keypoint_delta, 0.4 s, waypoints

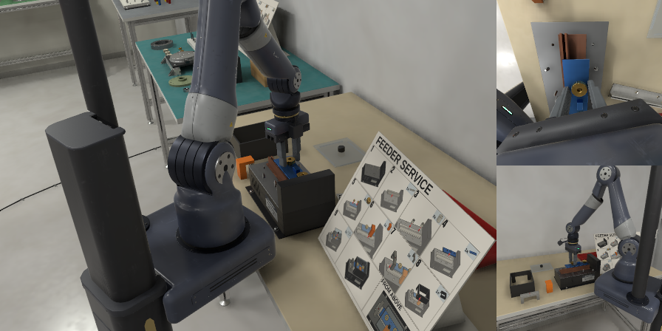R 48 656 1218, 0 100 0, 82 0 57, 35. Base. Camera 1629, -5 48 88, 100 10 0

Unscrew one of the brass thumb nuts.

R501500500491500550504501451 B500500500
